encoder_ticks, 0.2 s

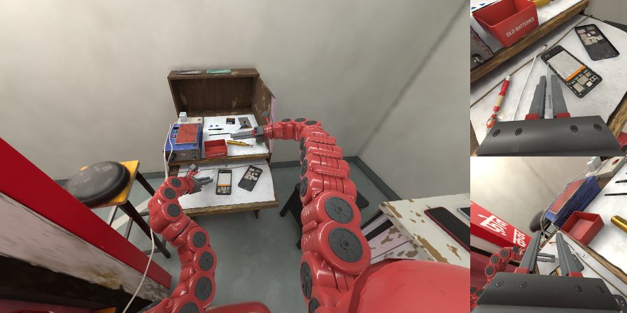R joints 14 34 3 -6 73 -32 127, 761 -73 211, 21 95 -25, 58 -32 -75, 31. L joints 18 6 -29 30 -14 -36 117, 665 61 34, 61 -52 -60, -65 -76 0, 10. Torso joints 514. Camera 167 -10 635, 73 -8 -68, -11 -99 0
2211,2440,2086,1975,2876,1689,3489,31,2255,2120,1717,2394,1887,1635,3374,10,514

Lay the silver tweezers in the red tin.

2211,2440,2086,1976,2876,1689,3489,31,2235,2143,1712,2390,1858,1635,3408,7,515
